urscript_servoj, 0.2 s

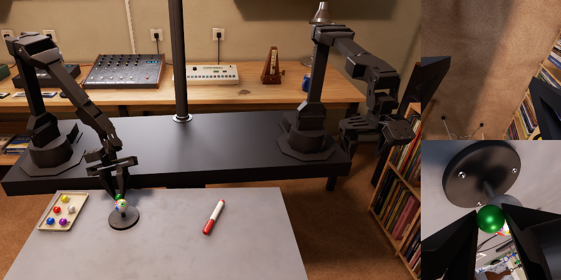R joints 65 6 138 -81 33 144, 309 -192 65, 67 17 -72, 5 96 28, 21. L joints 2 -5 100 -4 84 2, 396 473 233, 1 6 -100, 0 100 6, 66. Camera 977 30 682, -84 7 -54, 8 100 -1
servoj([1.1357, 0.0966, 2.4035, -1.4161, 0.5675, 2.5195]) # right
rq_move(175) # right
servoj([0.0313, -0.0793, 1.7421, -0.0646, 1.4718, 0.0327]) # left
rq_move(0) # left

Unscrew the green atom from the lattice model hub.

servoj([1.1367, 0.0966, 2.4033, -1.4140, 0.5676, 2.0840]) # right
rq_move(215) # right
